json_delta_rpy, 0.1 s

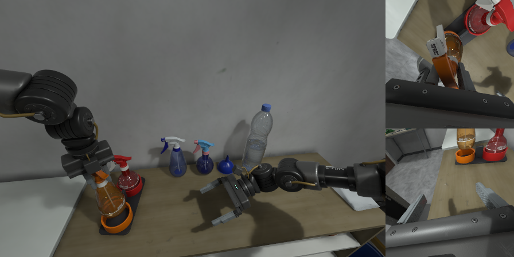R 452 -16 107, -33 87 -37, 93 36 1, 106. L 429 317 219, 1 -1 -100, 69 -72 2, 32. Camera 129 10 630, 83 8 -56, 10 -100 0

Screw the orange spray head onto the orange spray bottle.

{"left": {"grip": 0.00}}
